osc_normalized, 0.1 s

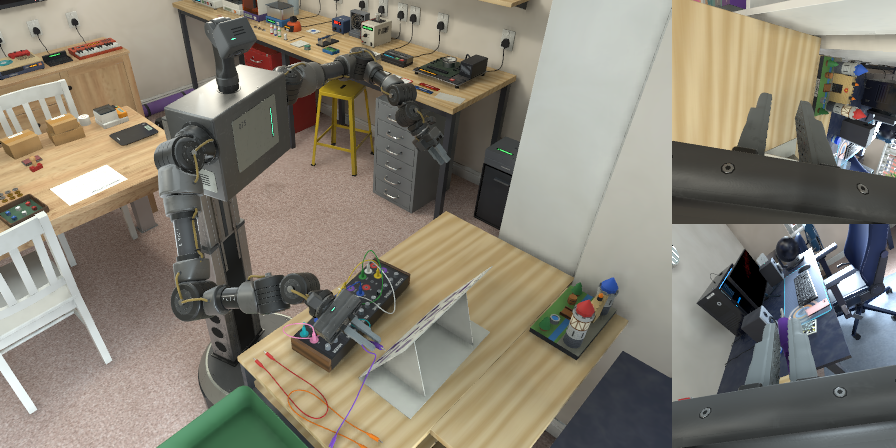R 726 -448 1228, 97 -18 -17, -23 -90 -36, 10. L 574 500 1126, 71 0 -71, 66 -34 66, 24. Base. Camera 1008 -1112 2115, -38 69 -62, 88 47 -2

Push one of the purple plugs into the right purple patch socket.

[-0.001, -0.016, 0.106, -0.050, -0.053, 0.060, 1.00, 0.000, 0.000, 0.000, 0.000, 0.000, 0.000, 0.56, 0.000, 0.000, 0.000]
